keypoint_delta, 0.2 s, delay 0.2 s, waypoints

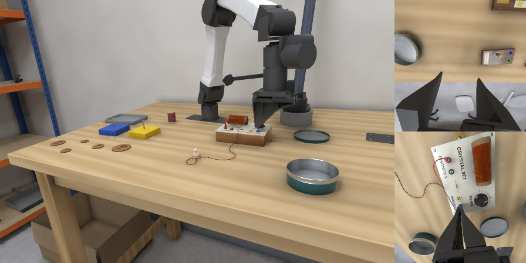R 149 199 647, 1 100 -1, 47 1 88, 3. L 335 145 313, 0 100 1, 78 1 -63, 75. Camera 1077, -2 31 95, 100 7 0

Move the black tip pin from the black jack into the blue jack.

R500506500502500504498500496 L500500500
